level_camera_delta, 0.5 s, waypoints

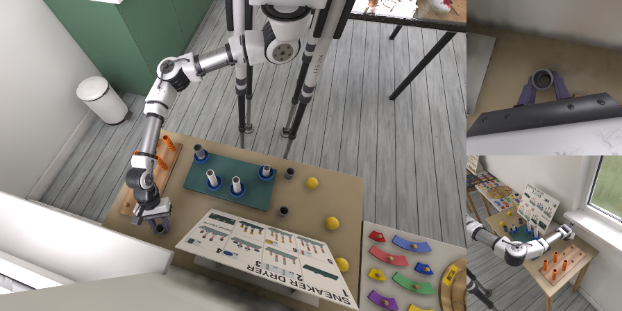R -302 789 94, 9 82 -56, -99 0 -16, 32. Base. Camera 815, -5 90 43, 100 6 0

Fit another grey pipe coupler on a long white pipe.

R538449527500482500487 B500500500
